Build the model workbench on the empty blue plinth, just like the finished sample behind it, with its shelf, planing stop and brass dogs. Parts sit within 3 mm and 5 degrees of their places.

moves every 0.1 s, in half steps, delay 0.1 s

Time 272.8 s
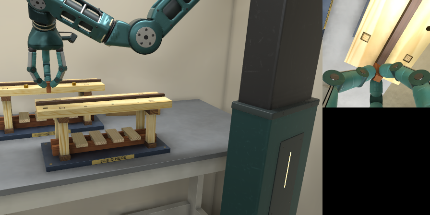C518 R424553462501600500538500407008t500490651i512507652m489507652e490518461

R503524465498498501500i486495493m515496493
R500528487i486495493m514496493
R501526497t500505498i486495493m514496493
Ri485495493m515496493
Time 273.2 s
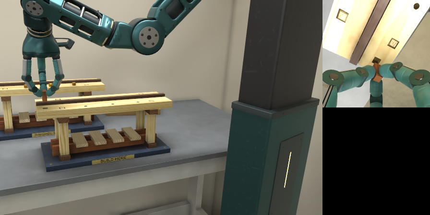C518 R424558454501600500539499408008t500490651i512507652m489507652e491518459

R501506502i485495492m515496492
Ri485495492m515496492
R500500500i485495492m515496492
R500500500499500498500i485495493m515496493
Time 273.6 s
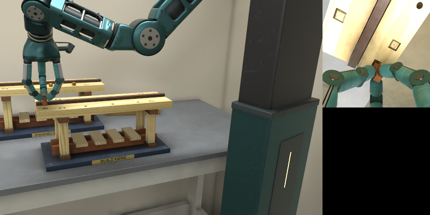C518 R424560455501600499539499408008t500490652i512507652m489507652e491519459

R499504503494498496500i485495493m515496493
R498508505489494496500i485495493m515496493
R498510505490496498500i485495492m515496492
R499508503i485495492m515496492
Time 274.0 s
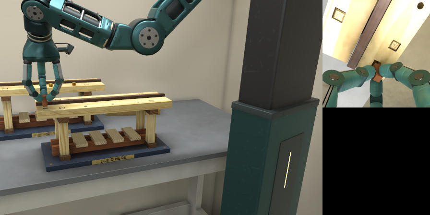C518 R424561455503600495541494409008t500490652i512507652m488507652e491519461

R500506500i485495492m515496492
R502506499i485495492m515496492
Ri485495492m515496492
R500504500t500504498i485495492m515496492
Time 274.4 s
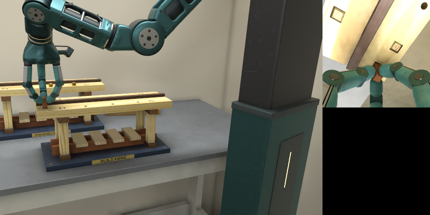C518 R424562455503600494541493409008t500490652i512507652m489507652e491519461

R498506501i485495492m515496492
R500510500i485495492m515496492
R500510500i485495492m515496492
R500512500i485495492m515496492
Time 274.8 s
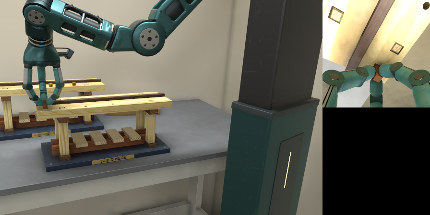C518 R424564455503600494540493409008t500489652i512507652m489507652e491519461

R500510500i485496492m515497492
R500508500i485496492m515497493
Ri485496492m515497493
Ri485496492m515497493
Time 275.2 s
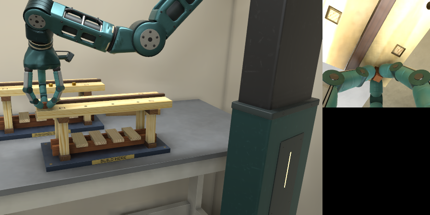C518 R424565455503600494540493409008t500490651i512507652m489507652e492519461

Ri485496492m515497493
Ri484496492m515497493
Rt500503499i487496494m512497494
Rt500501500i495499498m505499498
Rt500499500i501500500m499500500
hold
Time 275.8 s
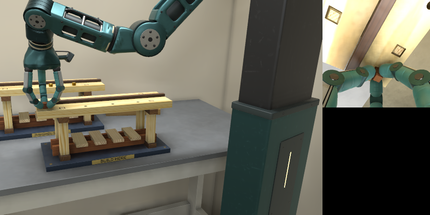C518 R424565455503600494541493409009t500489652i512507652m488507652e492520461

Rt500498500i501501500m499501500
Rt500497500i502501499m498501499
R500500500t500495501i503502500m497502500
Rt500495501
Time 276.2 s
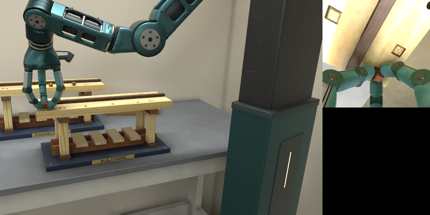C518 R424565455503600494541493409013t500488651i514508652m486508652e492520461

Rt500495501i501501500m499501500
Ri499500500
Rt500496501
hold
R498498501
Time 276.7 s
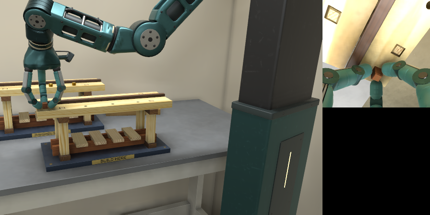C518 R424565455503600494541493409018t500484651i515509652m485509652e492520461

hold
R500498500t500499500
R500498500
hold
Ri501500500
hold
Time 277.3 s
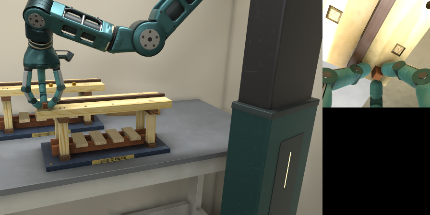C518 R424565455503600494540493409019t500482652i516509652m485509652e491519461

Rt500500501
Rm499500501
R500496500
R500482500
R502466504t500498500i502501501m498501500
R508460521t500497500i503502501
R517466545500502500500
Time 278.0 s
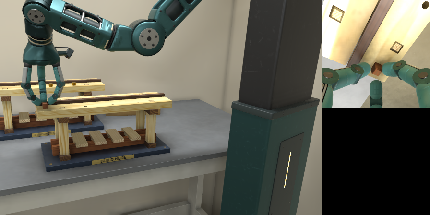C518 R424560455502600493541493409022t500481653i516509652m483510653e491519462

R528482578502504499500
R536494605502504499500
R541502620502506499500
R544504625503506501500
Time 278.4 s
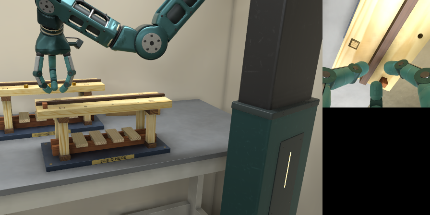C518 R430557473502600494538494408026t500479653i519511653m482510653e496525471

R544504625503506501500
R545504623503506501500
R545504623502506499500
R544502625504506498500
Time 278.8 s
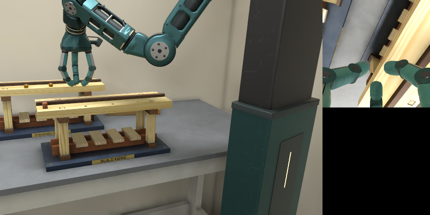C518 R441558502501600495534495406026t500479653i519511653m482510653e504530482

R542502626504506500500
R543502623503506501500
R546504624503506501500
R544504625503506501500
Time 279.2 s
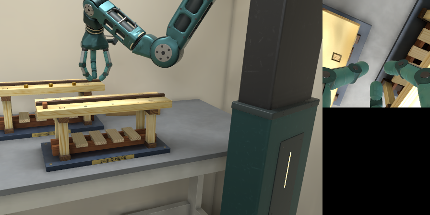C518 R448558525501600496530496405026t500479653i519511653m482510653e509531492

R544504625504506500500
R543502623504506500500
R543502623504506500500
R543504623503506501500
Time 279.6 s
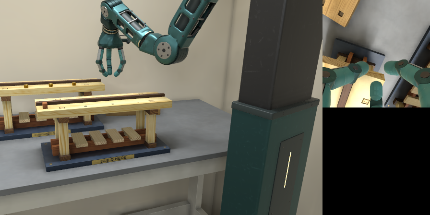C518 R458559551501600498526498403026t500479653i519511653m482510653e511529503

R541520614503506501500
R535538601
R525572577503504501500
R517602550
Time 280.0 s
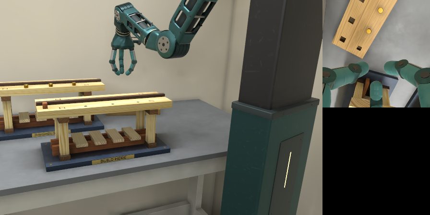C518 R466564574501600499523498403026t500479653i519511653m482510653e513526512

R508616523503502501500
R503610507
R499584498
R498556496
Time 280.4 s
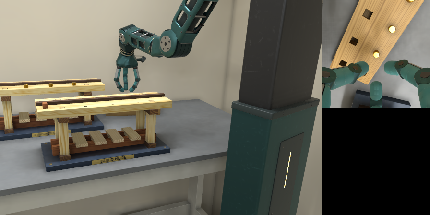C518 R468587579501600499521499402026t500479653i519511653m482510653e514526512

R496528497
hold
hold
hold
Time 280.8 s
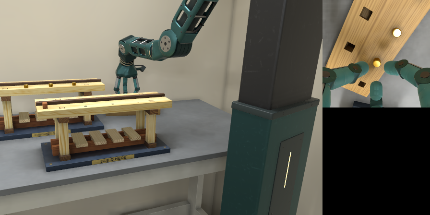C518 R467592579500600500521500402026t500479653i519511653m482510653e514526512

R501518497
R501536497501500502500
R501544497
R500538500t500504500i496498500m503498500
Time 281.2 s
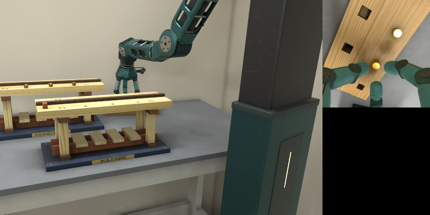C518 R467598578499600500521500402026t500479653i519511653m482510653e514526512

R500524500t500506500i494497500m505497500
hold
Rt500506500i495497500m505497500
Rt500506500i494497500m505497500
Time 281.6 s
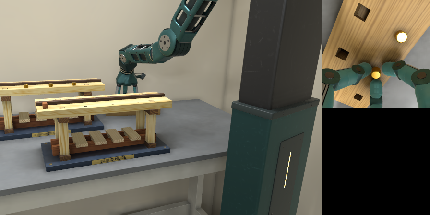C518 R468600578499600500521500402016t500484653i515508653m486508653e514526513

Rt500506500i494496499m505497500
Rt500502499i498499499m502499499
Rt500505497i493496496m506496496
Rt500509495i489494493m511494493
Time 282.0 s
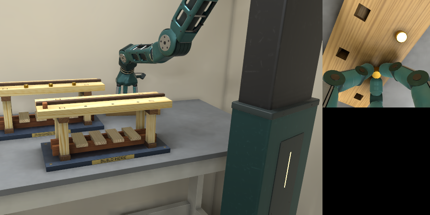C518 R467600578499600500521500402011t500487654i512507654m488507654e514526513

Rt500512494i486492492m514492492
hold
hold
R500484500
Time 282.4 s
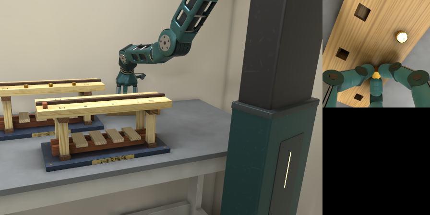C518 R467601578499600500521500402009t500488653i511506653m489506653e514526513

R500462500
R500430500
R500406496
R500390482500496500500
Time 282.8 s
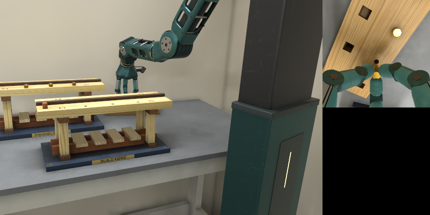C518 R467585578499600501521501402000t500492651i506504650m494504650e515528511

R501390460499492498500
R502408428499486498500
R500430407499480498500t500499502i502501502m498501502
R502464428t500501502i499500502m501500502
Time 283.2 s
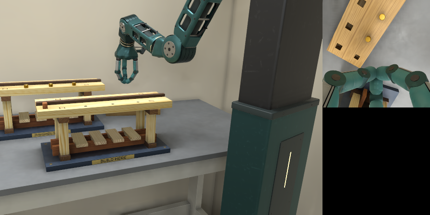C518 R468569565499600501530501405000t500492651i507504651m493504651e518532503

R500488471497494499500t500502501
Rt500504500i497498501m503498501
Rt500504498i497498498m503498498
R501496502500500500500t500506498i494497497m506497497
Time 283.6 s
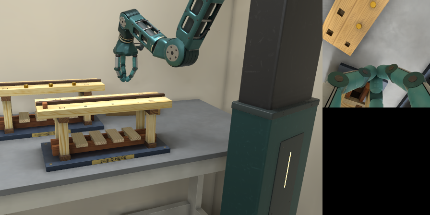C518 R468567562500600500533500406000t500492653i507504654m493504654e519532502

R502480499500502500500t500506497
R501468497500508500500
R498466501500520500500t500499498i500500498m500500498
R497478504500536500500t500491499i507504499m493504499
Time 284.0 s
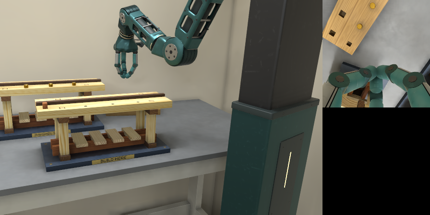C518 R468562561499600501526501404000t500492653i507504653m493504653e517531503

R497490508500554500500t500487500i511506500m489506500
R497500508500566500500
R497502508499572498500t500493500i507504501m493504501
R499502507499574498500
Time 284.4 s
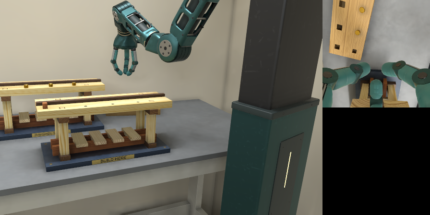C518 R467561563499600500483500402023t500480653i517510653m483510653e511528506

R497502508500576500500
R497504508500576500500
R496504511500576500500
R492504517501572502500
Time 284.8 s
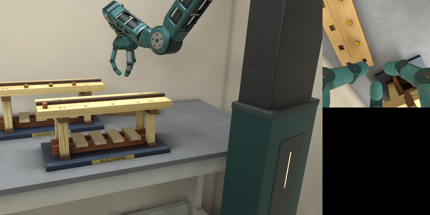C518 R467562565499600500434500425026t500479652i519511653m482511653e504522511

R483502530506566508500
R474504543511562515500
R470506549513560518500
R468508549510562522500
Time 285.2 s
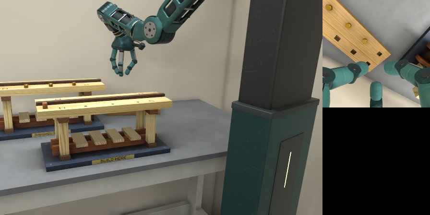C518 R462563573493599508407496462026t500479652i519511653m481511653e499514518

R468508544507566523500
R471510536503570525500
R478510528499576527500
R483510521495582527500
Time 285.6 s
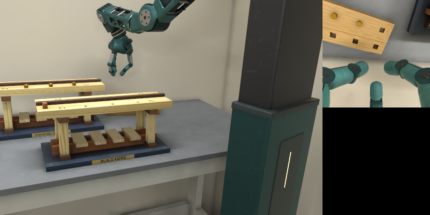C518 R456565581482597518403480511026t500478652i519511653m481511653e496505526

R490508516491586522500
R495506509487588519500
R502504504485590516500
R504502500483588515500
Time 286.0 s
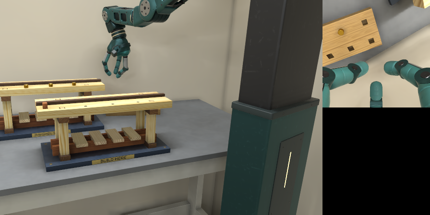C518 R454566583481596522432471567026t500478652i519511653m481511653e496498533

R508498498482588513500
R511498495481586511500
R513496490480584509500
R517494485479582508500
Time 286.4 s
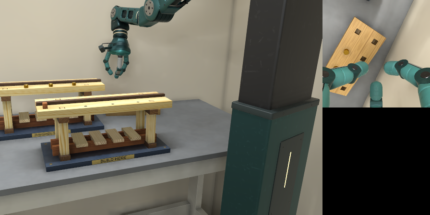C518 R457566581487597519494480598026t500478652i519511653m481511653e501500535

R521494479478578504500
R526494475476572500500
R530492470476568496500
R535494470477564493500
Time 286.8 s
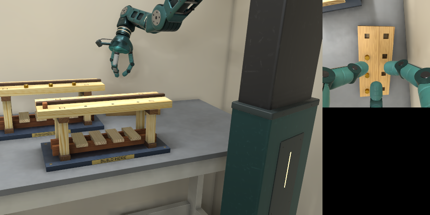C518 R462564575495600507544496590026t500478652i519511653m481511653e508509533

R533496471481564493500
R527498478488566493500
R516500488493568494500
R508500498497572499500
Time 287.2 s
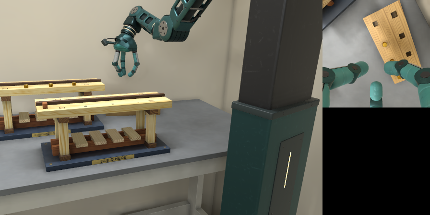C518 R467564572500600500576500565026t500478652i519511653m481511653e514517527

R505500502500576500500
R504500503500576500500
R504502503500576500500
R504502503500576500500
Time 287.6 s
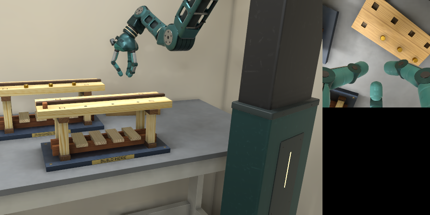C518 R468564572500600499599500516026t500478652i519511653m481511653e518523521

R501500502502576499500
R501498502502574499500
R501500502500568500500
R503500501500558500500
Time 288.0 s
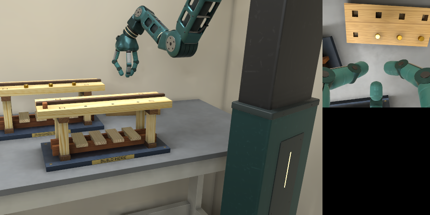C518 R468564573500600499593500463026t500478652i519511653m481511653e520527515

R501500502500542500500
R500500500502526499500
hold
R500500500500502500500
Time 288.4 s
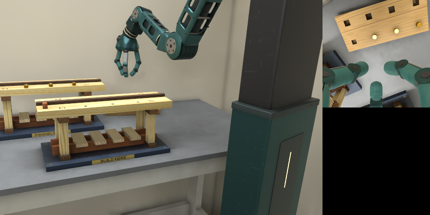C518 R468564573500600500583500444026t500478652i519511653m481511653e519528513

hold
R500500500500500500500
R502502499500498500500
R501504497500488500500
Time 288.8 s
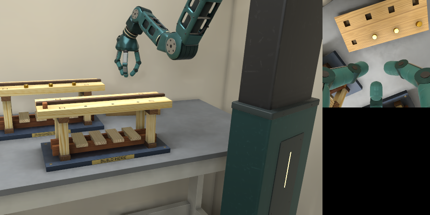C518 R469564573500600500584500445026t500478652i519511653m481511653e520528513

R503510496500474500500
R506516495500456500500
R510520493500442500500
R509522491500432500500
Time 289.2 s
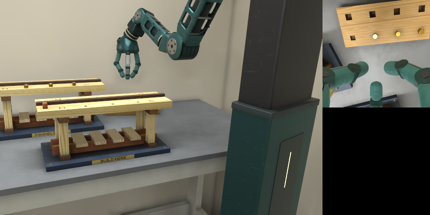C518 R470567572500600500596500471026t500478652i519511653m481511653e521528514

R509524491500426500500
R509526491500424500500
R509526491498424501500
R509526491498426501500
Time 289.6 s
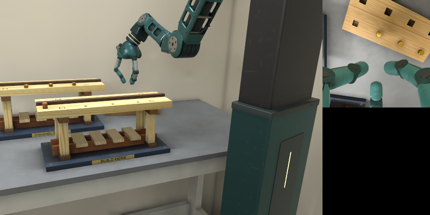C518 R472572570500600500597500524026t500478652i519511653m481511653e521526518

R508526489500426500500
R508526489500424500500
R509526491500424500500
R507524492500426500500
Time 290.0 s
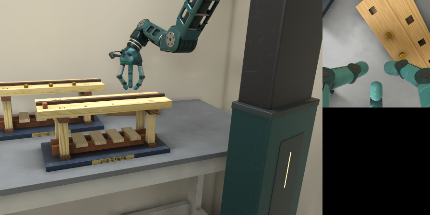C518 R474578568500600500571500571026t500478652i519511653m481511653e519522523

R505526496503426501500
R499528503505428502500
R495530509508430503500
R495530509511430504500
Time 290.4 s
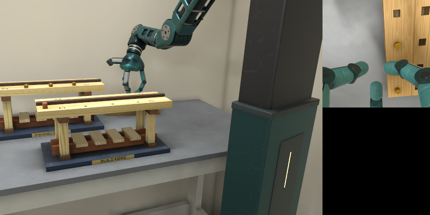C518 R474584568498600503526497596026t500478652i519511653m481511653e514517527

R498530505512426501500
R502528499508422498500
R506524493505422496500
R507518488501420493500
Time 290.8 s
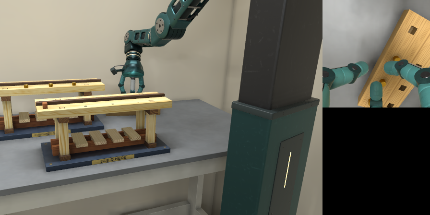C518 R474590568495600507473492596026t500478652i519511653m481511653e508512529

R511514486497420493500
R511506486494422492500
R509504487493424490500
R502502495495424494500
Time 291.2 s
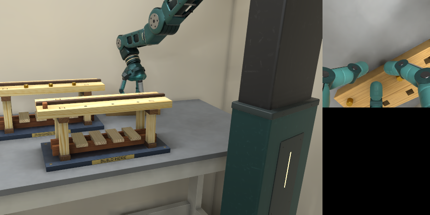C518 R476592565498600502425498566026t500478652i519511653m481511653e503509529

R497502504497424495500
R494502510499426498500
R490500511500426500500
R491500513500424500500
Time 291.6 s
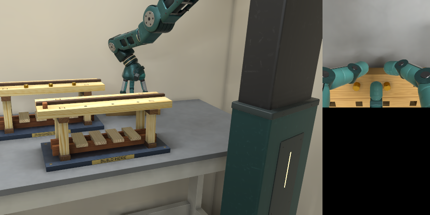C518 R475592567499600500402500518026t500478652i519511653m481511653e500509526

R491502513502424499500
R490500516502426499500
R489500514500426500500
R489500514500424500500
